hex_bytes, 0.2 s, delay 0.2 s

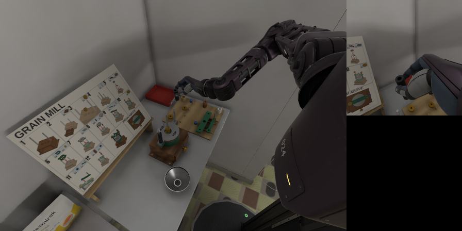R -5 448 531, -76 65 1, -16 -20 97, 4, tips 12 29 104, 13 53 105, 5 38 53, -9 35 47, -18 35 43. Base. Camera 742, -3 74 67, 100 4 0

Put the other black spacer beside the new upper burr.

79B7DD85F7D88648F6FFF800800800800800800800800800800800800800800800800800800
